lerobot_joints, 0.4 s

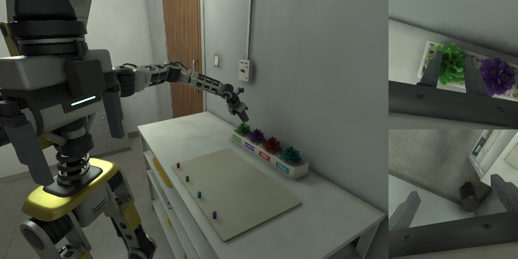R joints 145 48 -114 110 -51 97 -124, 349 -203 450, 0 0 -100, 0 100 0, 110. L joints 77 86 -102 66 -109 39 49, 405 729 149, 36 46 -81, 79 -61 0, 33. Torso joints 468. Base. Camera 583 -373 583, -37 83 -41, 92 38 -5
{"right_j1.pos": 144.9, "right_j2.pos": 48.2, "right_j3.pos": -113.5, "right_j4.pos": 109.8, "right_j5.pos": -51.0, "right_j6.pos": 97.1, "right_j7.pos": -123.5, "right_grip.pos": 100, "left_j1.pos": 76.8, "left_j2.pos": 85.7, "left_j3.pos": -101.9, "left_j4.pos": 66.4, "left_j5.pos": -109.3, "left_j6.pos": 38.6, "left_j7.pos": 49.4, "left_grip.pos": 30, "t1.pos": 468.0, "forward.pos": 0.0, "left.pos": 0.0, "turn_left.pos": 0.0}

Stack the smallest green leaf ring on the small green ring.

{"right_j1.pos": 144.8, "right_j2.pos": 48.2, "right_j3.pos": -113.6, "right_j4.pos": 109.7, "right_j5.pos": -51.0, "right_j6.pos": 97.1, "right_j7.pos": -123.5, "right_grip.pos": 100, "left_j1.pos": 76.5, "left_j2.pos": 85.1, "left_j3.pos": -102.0, "left_j4.pos": 65.6, "left_j5.pos": -109.0, "left_j6.pos": 38.3, "left_j7.pos": 49.3, "left_grip.pos": 26, "t1.pos": 468.0, "forward.pos": 0.1, "left.pos": -0.1, "turn_left.pos": 0.0}
